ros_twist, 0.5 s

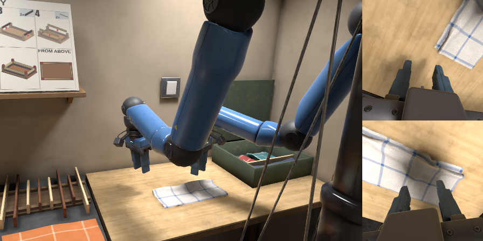R 469 26 83, -4 4 -100, 53 -85 -6, 47. L 535 223 94, 1 -15 -99, -96 -29 4, 39. Base. Camera -424 577 549, 85 -45 -26, -45 -89 5

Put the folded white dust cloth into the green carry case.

right_twist: {linear: {x: -0.020, y: 0.047, z: -0.010}, angular: {x: -0.07, y: -0.03, z: -0.66}}
right_gripper: {position: 0.053}
left_twist: {linear: {x: 0.013, y: 0.030, z: 0.004}, angular: {x: -0.03, y: -0.09, z: 0.25}}
left_gripper: {position: 0.043}
cmd_vel: {linear: {x: 0.000, y: 0.000}, angular: {z: 0.000}}
